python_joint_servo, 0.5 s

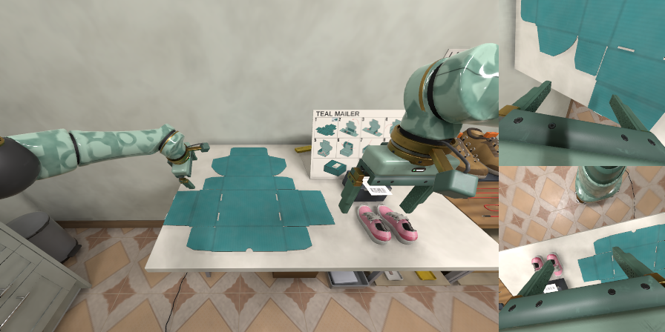R joints 124 59 -99 125 148 -115 104, 370 -242 1127, 0 0 -100, 0 100 0, 110. L joints 101 29 -115 69 -110 57 -56, 673 215 958, 43 -5 -90, -90 -6 -43, 110. Torso joints 345. Base. Head 0 38. Camera 150 0 1394, 79 0 -62, 0 -100 0
right.servo_j([2.167, 1.021, -1.732, 2.185, 2.586, -2.003, 1.819])
right.gripper.move(0.110)
left.servo_j([1.771, 0.498, -2.013, 1.203, -1.912, 1.001, -0.985])
left.gripper.move(0.110)
torso.move(0.345)
base.move(0.000, 0.000, 0.000)
head.move(-0.002, 0.662)

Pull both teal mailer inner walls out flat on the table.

left.servo_j([1.779, 0.491, -2.043, 1.194, -1.946, 1.010, -1.002])
head.move(0.000, 0.664)
